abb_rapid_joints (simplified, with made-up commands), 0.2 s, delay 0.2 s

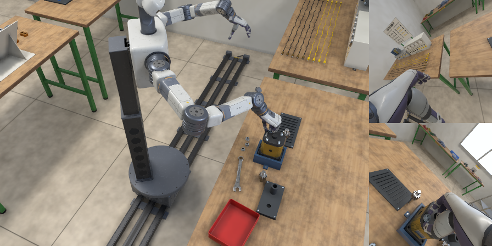R joints 88 75 -98 102 55 -59 61, 566 -450 180, 0 0 -100, 93 -38 0, 11, tips 15 28 124, 15 65 125, 7 44 66, -10 42 59, -21 41 54. L joints 69 44 -52 108 52 -93 49, 590 205 298, 0 0 -100, -100 0 0, 96, tips 15 12 123, 21 -106 124, 4 -106 125, -13 -107 122, -28 -104 102. Torso joints 816. Base. Camera 9 -1438 1372, 9 68 -73, 99 -17 -3
T_ROB_R: MoveAbsJ [87.6,75.5,-97.6,102.1,55.3,-58.7,60.7], v10, fine, tool0;
T_ROB_R: g_MoveTo 11.2;
T_ROB_R: Set_thumb [15.3,28.3,124.1];
T_ROB_R: Set_index [15.4,65.0,125.4];
T_ROB_R: Set_middle [6.5,44.0,66.3];
T_ROB_R: Set_ring [-9.9,41.9,59.3];
T_ROB_R: Set_little [-21.3,40.6,53.6];
T_ROB_L: MoveAbsJ [69.0,44.5,-52.3,108.2,51.6,-92.9,49.1], v10, fine, tool0;
T_ROB_L: g_MoveTo 96.0;
T_ROB_L: Set_thumb [15.0,12.0,123.1];
T_ROB_L: Set_index [21.1,-105.6,124.2];
T_ROB_L: Set_middle [4.0,-106.2,125.3];
T_ROB_L: Set_ring [-12.6,-106.9,121.5];
T_ROB_L: Set_little [-28.2,-104.4,102.2];
Set_torso [815.6];
Set_base [0.0,0.0,0.0];

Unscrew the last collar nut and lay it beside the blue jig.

T_ROB_R: MoveAbsJ [87.0,60.3,-96.2,93.7,53.7,-95.4,112.3], v400, fine, tool0;
T_ROB_R: g_MoveTo 11.1;
T_ROB_R: Set_thumb [14.6,29.1,124.2];
T_ROB_R: Set_index [15.0,64.3,125.3];
T_ROB_R: Set_middle [6.5,43.9,66.5];
T_ROB_R: Set_ring [-9.9,42.0,59.5];
T_ROB_R: Set_little [-21.7,40.4,53.1];
T_ROB_L: MoveAbsJ [69.1,44.4,-52.3,108.2,51.6,-93.0,49.1], v10, fine, tool0;
Set_torso [814.8];
Set_base [0.0,-0.1,0.0];
